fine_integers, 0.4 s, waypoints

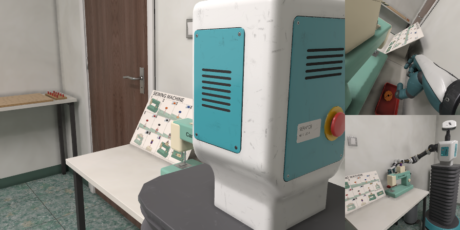R 498 -508 172, 18 13 -98, 98 -4 18, 30, tips 16 16 107, 16 78 107, 7 44 74, -10 41 66, -21 39 60. Base. Camera -317 389 559, 79 -57 -24, -58 -81 1
49823,-50815,17235,22173,21504,3394,2981,1611,1619,10681,1592,7817,10721,657,4382,7441,-966,4059,6590,-2103,3871,5982,0,0,0

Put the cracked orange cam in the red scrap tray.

51693,-48197,25555,22174,21536,3426,3019,1515,1536,10755,1582,7821,10714,658,4383,7452,-969,4063,6608,-2077,3869,5977,1,2,-1
